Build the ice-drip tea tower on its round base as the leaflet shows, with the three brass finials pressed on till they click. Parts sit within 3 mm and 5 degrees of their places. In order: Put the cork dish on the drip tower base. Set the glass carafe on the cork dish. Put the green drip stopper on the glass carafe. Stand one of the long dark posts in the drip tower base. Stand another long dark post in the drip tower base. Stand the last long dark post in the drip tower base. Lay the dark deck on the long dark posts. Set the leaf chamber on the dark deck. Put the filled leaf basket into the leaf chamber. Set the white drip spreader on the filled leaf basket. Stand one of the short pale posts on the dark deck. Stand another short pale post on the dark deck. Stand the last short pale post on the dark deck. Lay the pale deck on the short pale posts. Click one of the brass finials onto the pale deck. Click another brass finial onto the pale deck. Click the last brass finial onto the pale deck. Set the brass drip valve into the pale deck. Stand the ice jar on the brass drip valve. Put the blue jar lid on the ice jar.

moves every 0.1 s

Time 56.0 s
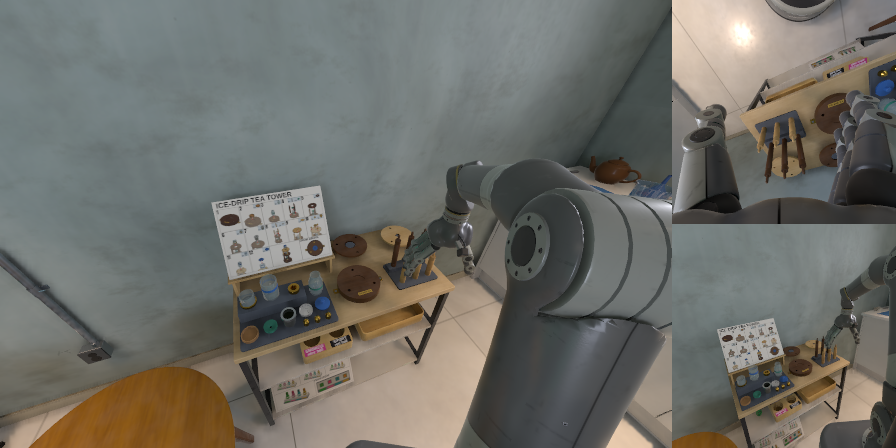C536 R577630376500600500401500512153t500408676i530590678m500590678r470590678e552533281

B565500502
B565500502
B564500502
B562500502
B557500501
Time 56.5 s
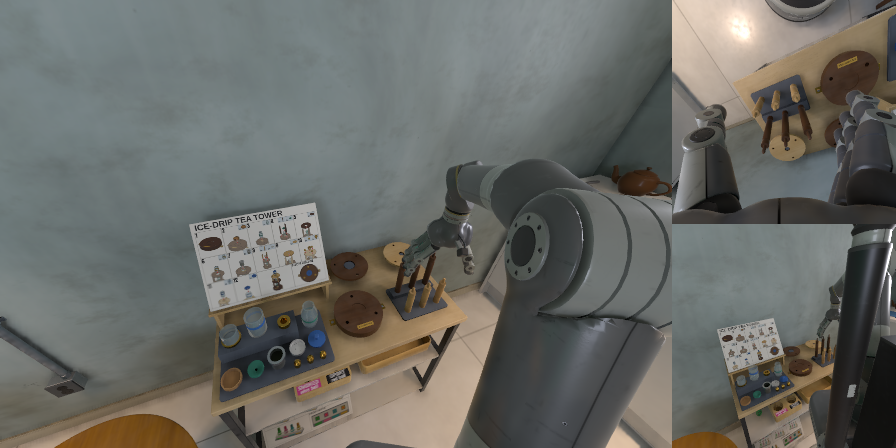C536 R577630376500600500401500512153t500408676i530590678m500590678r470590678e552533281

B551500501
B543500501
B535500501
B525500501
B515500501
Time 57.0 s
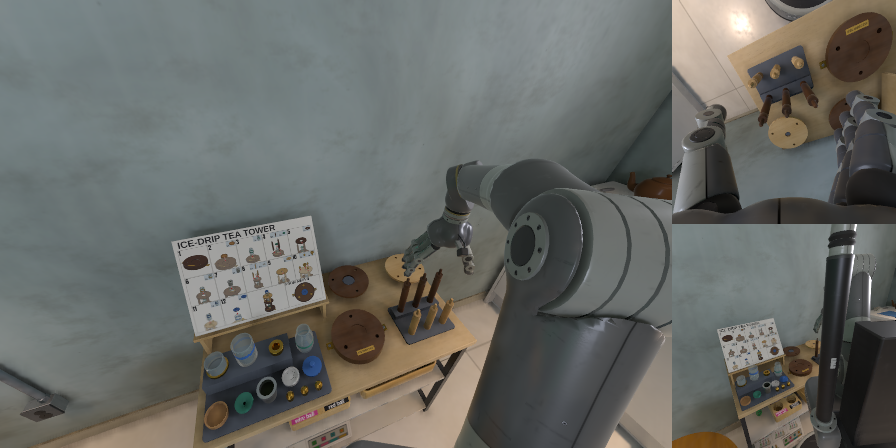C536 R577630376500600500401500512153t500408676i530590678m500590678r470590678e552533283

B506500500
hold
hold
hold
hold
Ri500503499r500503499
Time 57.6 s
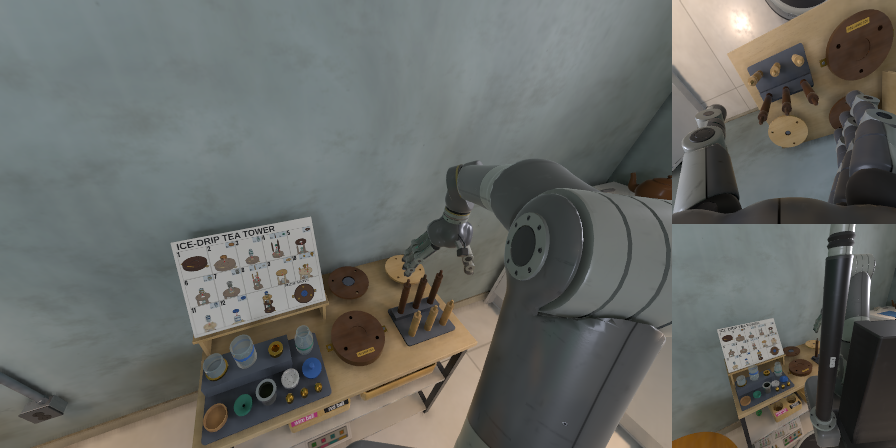C536 R577630376500600500401500512153t500408676i530590678m500590678r470590678e553533284

Ri500513494r500513494
Ri500520490r500520490
Ri500527483r500527483
Ri500521485r500521485
Ri500514489r500514489
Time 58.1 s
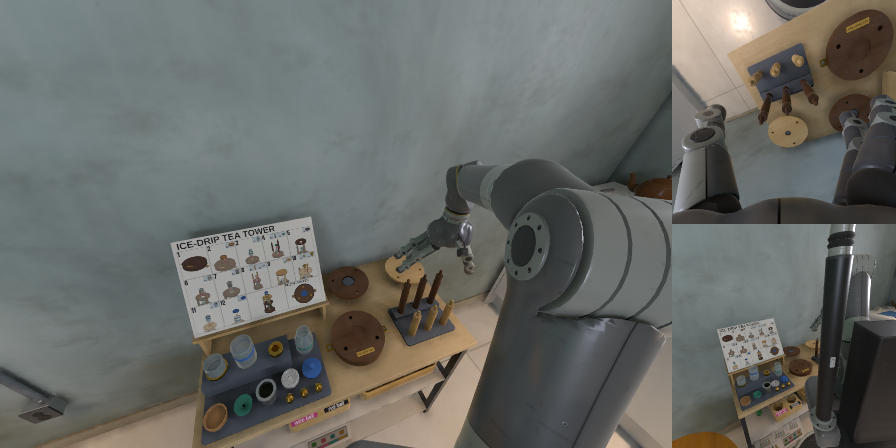C536 R577630376500600500401500512153t500407676i530618663m500590678r470618663e553533284

Ri500507494r500507494
hold
Rt500501500m500499500
R497497498t500509500m500491500
R491493496t500512500m500488500
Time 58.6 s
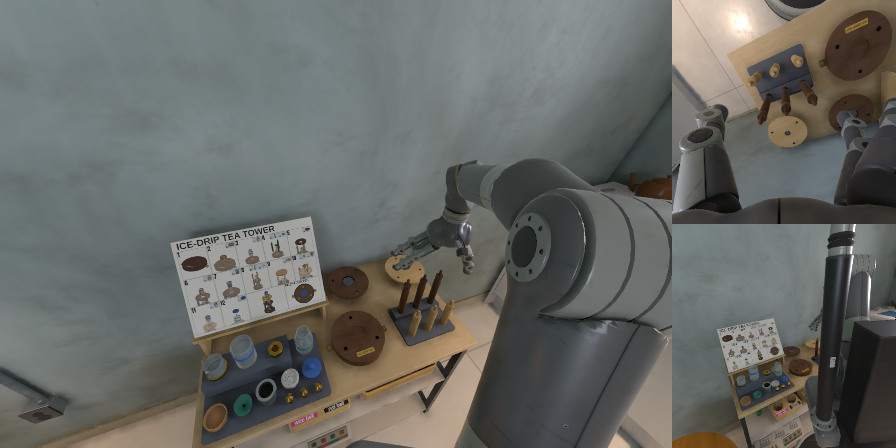C536 R576629375500600500401500512148t500413677i530625657m500584679r470625657e552533283

R480495491500501500500t500511499m500489499
R467504485t500509499m500490499
R458509481500501500500t500507500m500489500
R454510478500502500500t500507500m500488500
R453511478500502501500t500507500m500488500
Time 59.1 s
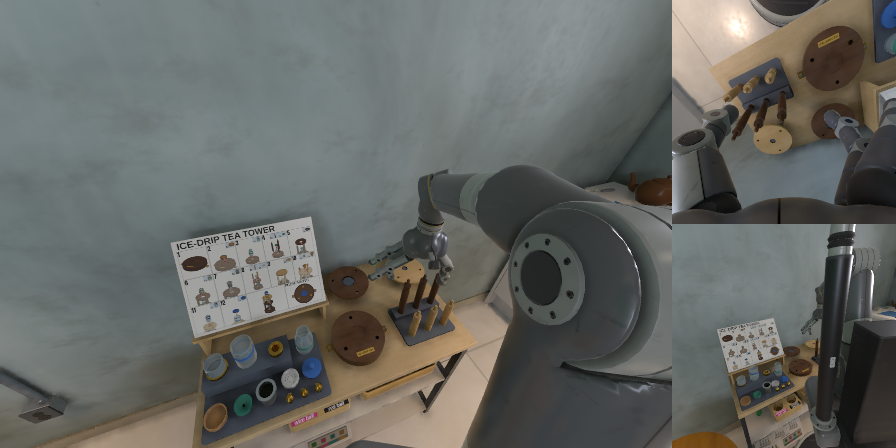C536 R555632366500600500401500515117t500426676i530625657m500566678r470625657e547530274

R453511478t500507500m500488500
R454511479499501501500t500508500m500488500
R454511479500502501500t500508500m500488500
R453511478500502501500t500509500m500489500
R453511478t500509499m500495500
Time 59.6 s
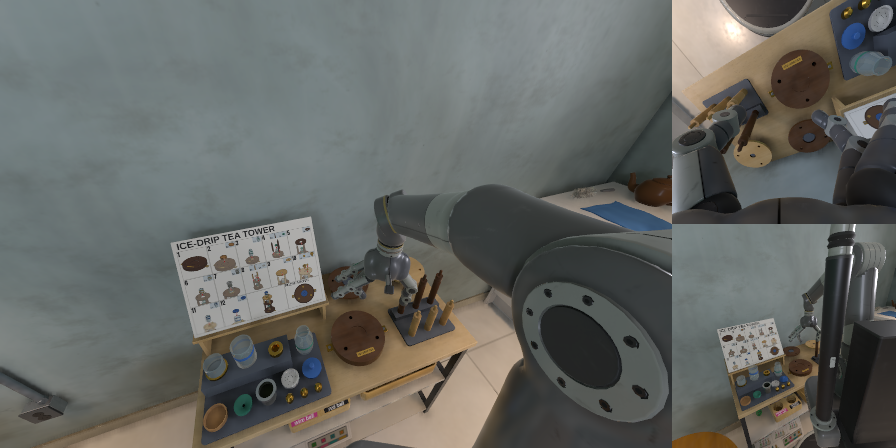C536 R529638354500600500402499518088t500437676i530625657m500548678r470625657e542528265

R453511479500501501500t500510499m500496500
R454511478500502501500t500510500
R454511478t500510500
R454511479500501501500t500499500m500497500
R453511478t500504500i500497503m500489499r500497503
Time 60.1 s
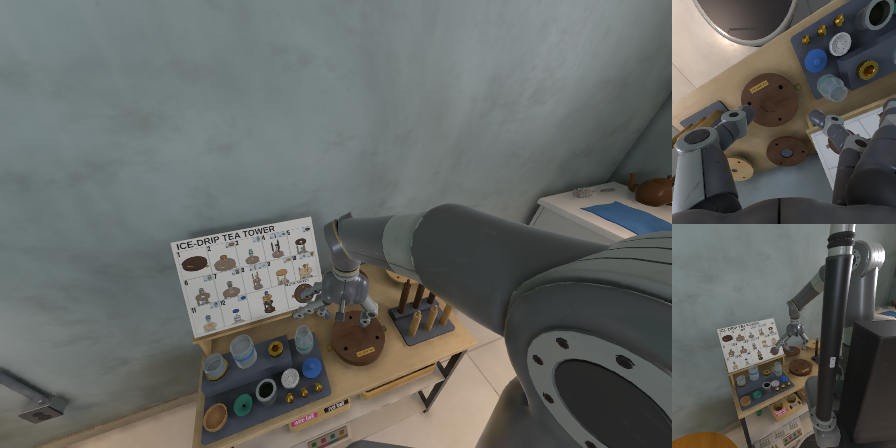C536 R503645342499600501402499521075t500447676i530625657m500544678r470625657e539528262

R453511478500501501500t500504500i500501500m500501500r500501500
R454511478500502501500t500506500i500499501m500496500r500499501
R454511479499502501500i500501499m500505500r500501499
R454511479t500502500
R453511479500501501500i500503497m500504500r500503497
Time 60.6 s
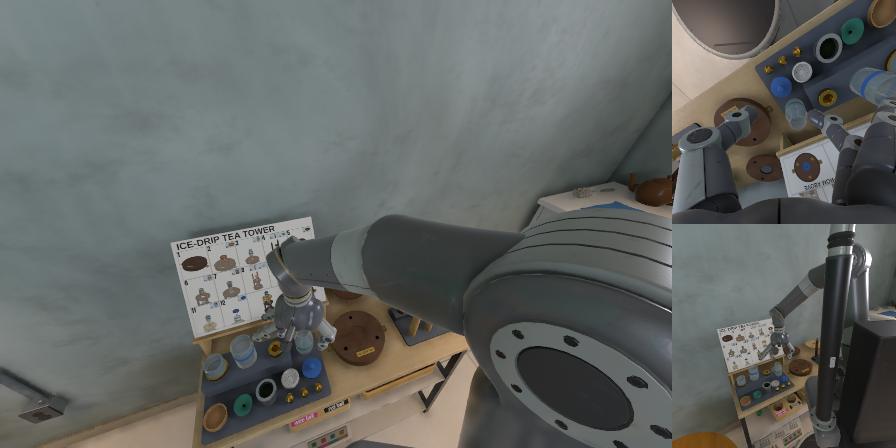C536 R477651330499600500403499523069t500452676i530622659m500544678r470622659e534529267

R453511478501502501500
R453511478
R454511479500501501500
R454511479500501502500
R454511478500502502500
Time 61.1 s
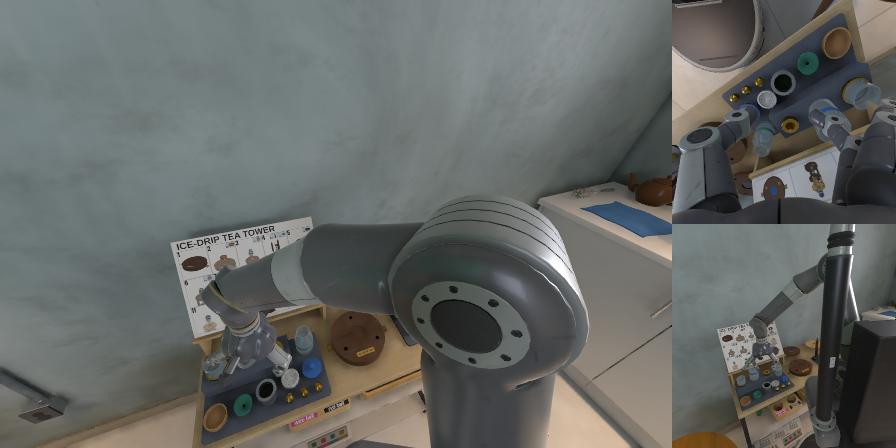C536 R450657317499600501404499527070t500452676i530622659m500545678r470622659e525532278

R453511478
R454514479500501501500
R456517479500501501500
R460524481500501501500
R465533484500501501500
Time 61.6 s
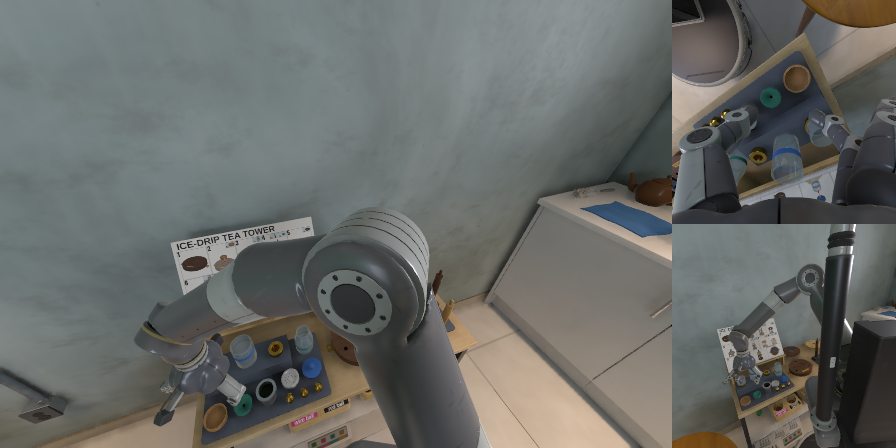C536 R426668306499600500404499530070t500452676i530622659m500545678r470622659e508541288

R475540489500502501500
R484543493
R492536497501501502500
R498525499
R501513501
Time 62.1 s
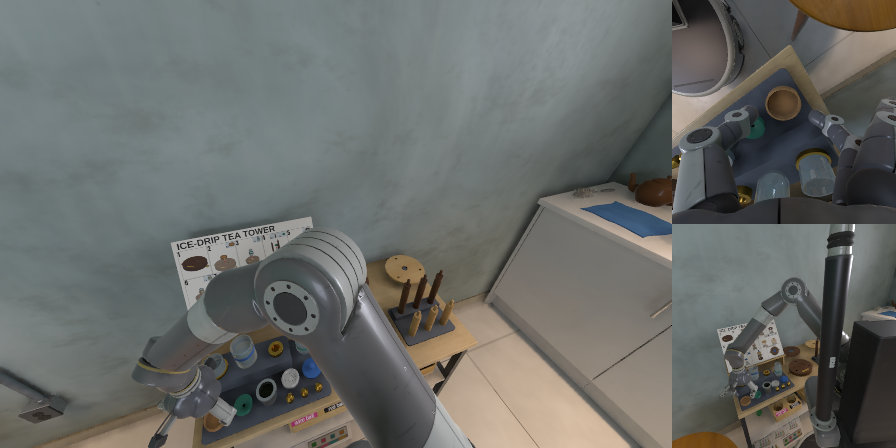C536 R419687303498600501405498532070t500452676i530622659m500545678r470622659e494551294

R501506501
hold
hold
R500500500
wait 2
R500501500
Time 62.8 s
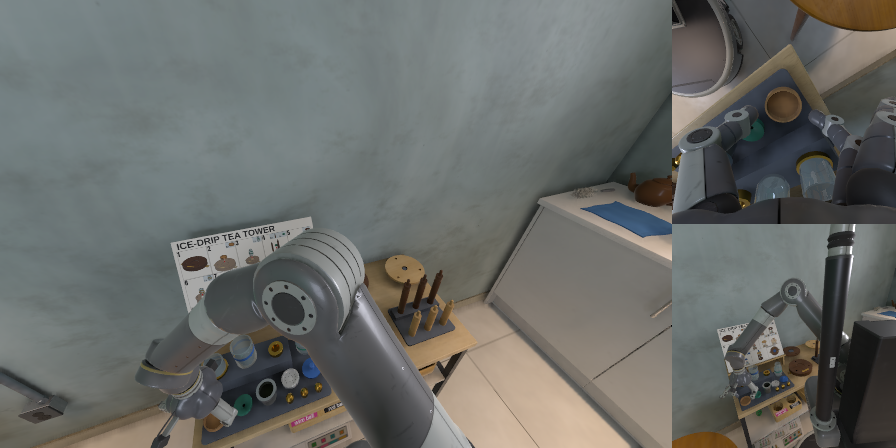C536 R419688303497600501405497532070t500452676i530622659m500545678r470622659e493552294

R500506500
R499512500
R499513500
R500511500
R500507500
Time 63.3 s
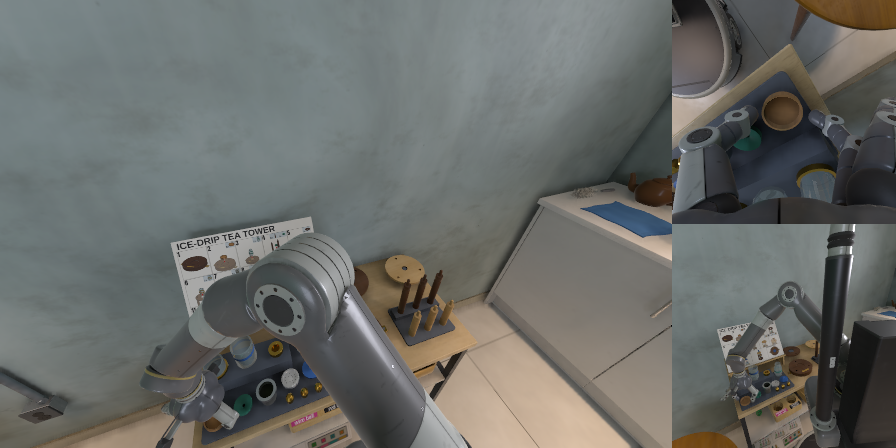C536 R419693303498600501405497532070t500452676i530622659m500545678r470622659e491554295

R500504500
hold
R501500500
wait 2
Rt500504500i500503498m500496500r500503498
R500500500t500505500m500495500
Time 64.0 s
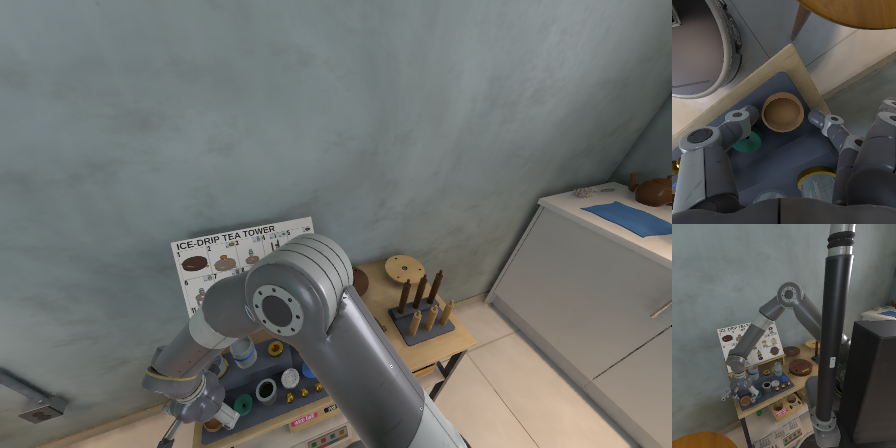C536 R419694303498600501405497532067t500453676i530623658m500544678r470623658e490555295

Rt500505500m500495500
Rt500505500m500495500
Rt500505500m500495500
Rt500505500m500495500
Rt500505500m500495500
Rt500501500m500499500
Rt500504499i500497502m500495499r500497502
Rt500506499i500493506m500491498r500493506
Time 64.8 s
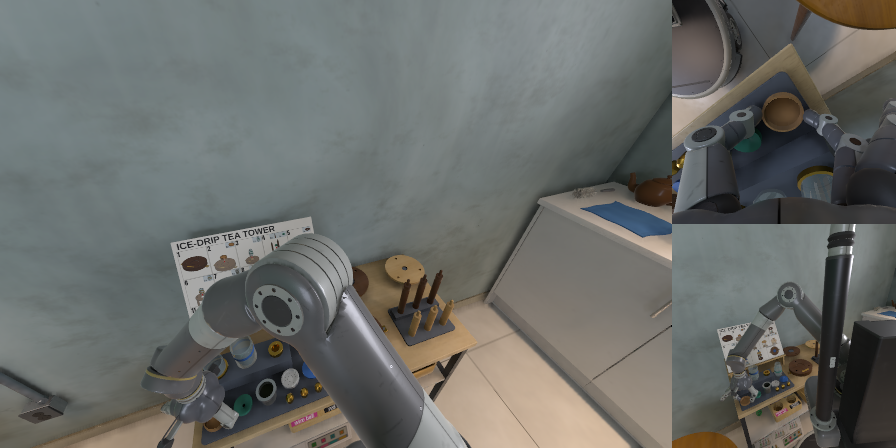C536 R419694303498600501405497532056t500458676i530624658m500537678r470624658e490555295

R500499500i500492506r500492506
R500491500t500507499i500492506m500491498r500492506
R500481500500498500500i500492506r500492506
R501467500500496500500i500492505r500492505
R503457501500495500500i500492505r500492505
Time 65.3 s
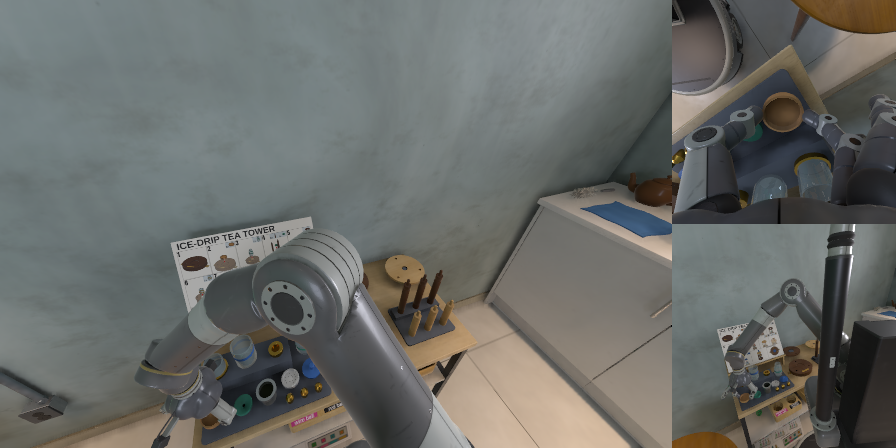C536 R419686303497600501404497529054t500459676i530611667m500536678r470611667e494551294

R511453500500494500500i500492505r500492505
R520455500500494500500i500492504r500492504
R533463501500494500500i500493504r500493504
R544475502499494499500i500493504r500493504
R550488502499494499500
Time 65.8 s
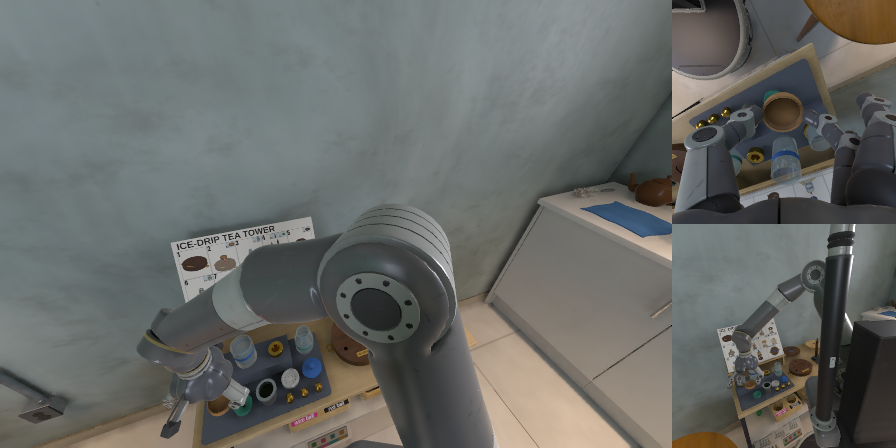C536 R433664304496600501402496517054t500459676i530600673m500536678r470600673e514537284

R552497502499494499500i500494503r500494503
R553501502500494499500
R553503504500494499500
R553503507499494499500
R551503511499494499500
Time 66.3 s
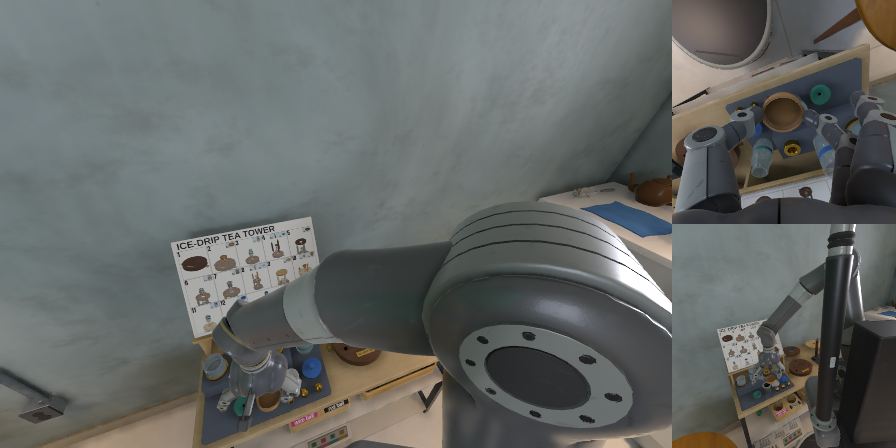C536 R462664306496600500400496505054t500459676i530595676m500536678r470595676e530530270

R550503516500494499500
R548503520500494499500
R546503525500494499500
R543503530500494499500
R539503535500494499500
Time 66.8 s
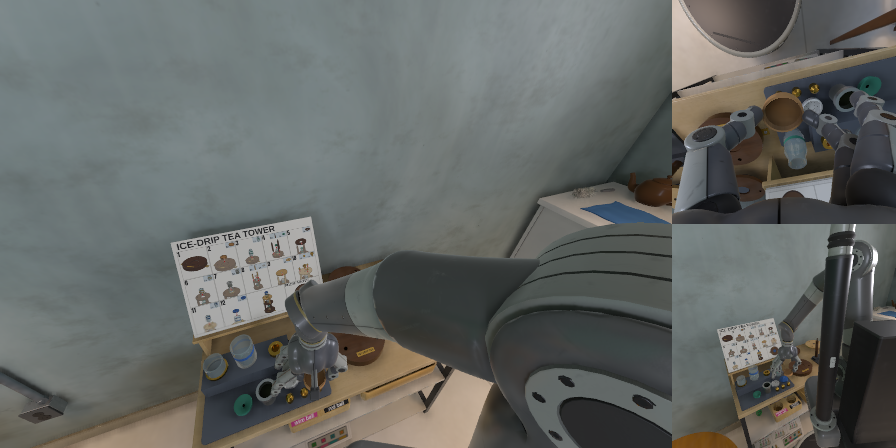C536 R488666318496600499400496493054t500459676i530594676m500536678r470594676e536528263

R536503539500494499500
R533503541501494499500
R530503543501494499500
R529503544501494499500
R528505545501494499500
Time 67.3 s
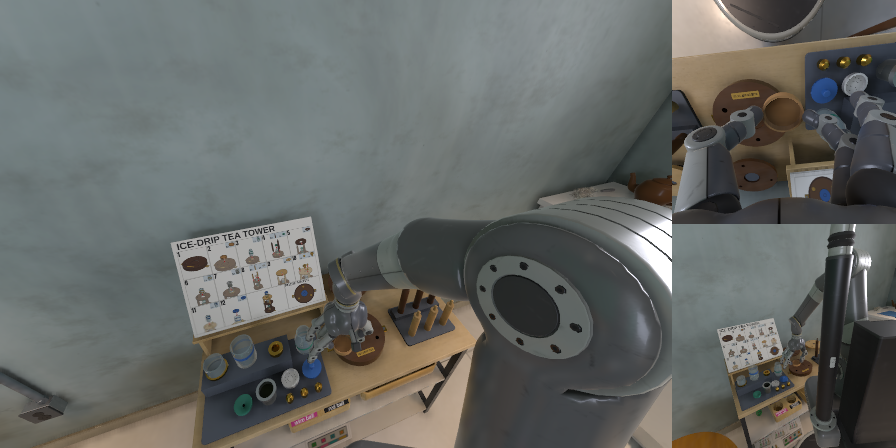C536 R507667341496600499402496481054t500459676i530594676m500536678r470594676e539530277

R527511542501494499500
R524520538501494499500
R518531529501494499500
R511536518501494500500
R505530508501496500500
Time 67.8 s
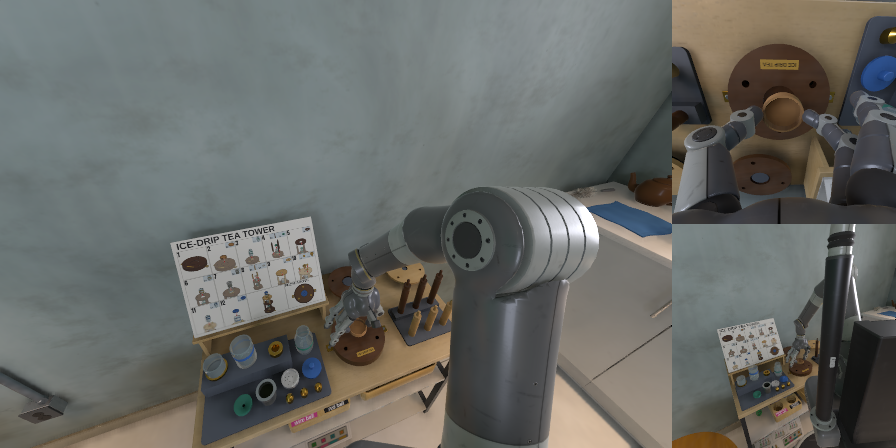C536 R518681359497600498405497469054t500459676i530594676m500536678r470594676e544539298

R501519502501498500500
R498510499
R499504499
R500501500
hold
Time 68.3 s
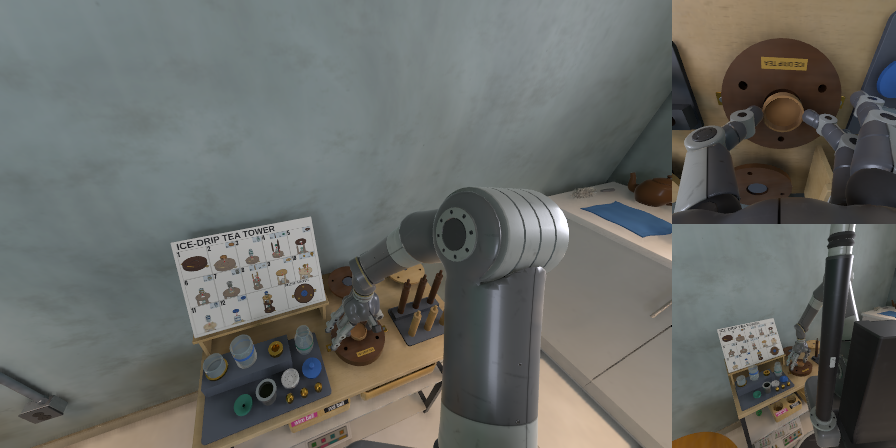C536 R519686359497600499405497468054t500459676i530594676m500536678r470594676e544541302

hold
hold
R500500500
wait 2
R500504500
R500507500
R500507500
R501505500
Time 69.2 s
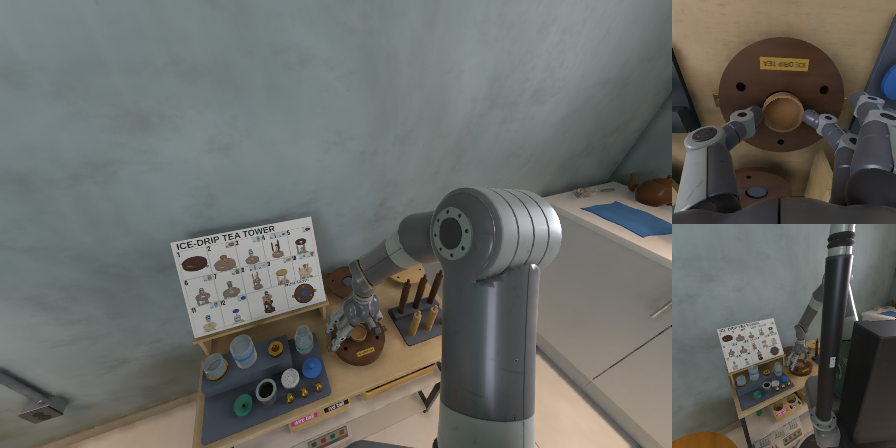C536 R518689359497600499405497468054t500459676i530594676m500536678r470594676e544542304

R501503500
hold
hold
Rt500503499m500495499
Rt500499500m500499500
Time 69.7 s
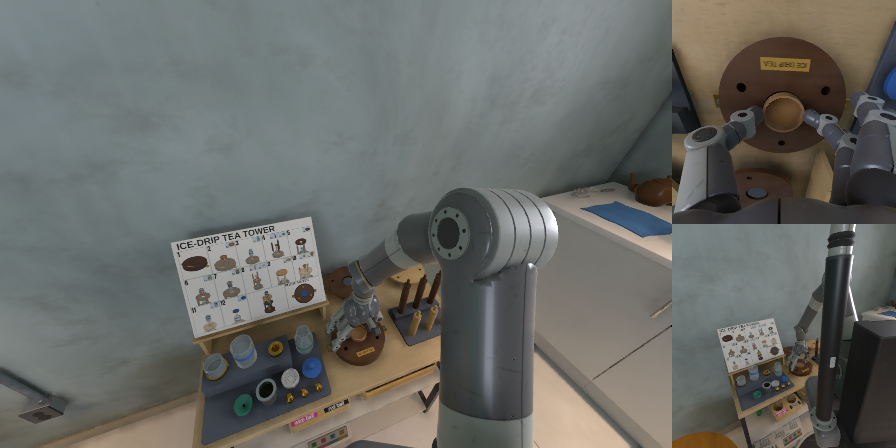C536 R519689360498600499405498468054t500460675i530594676m500537678r470594676e544542304

R500502499t500498500m500501500
Rt500497500m500502500
Rt500495501m500503500
Rt500492501i500509496m500507500r500509496
Rt500490501i500519490r500519490
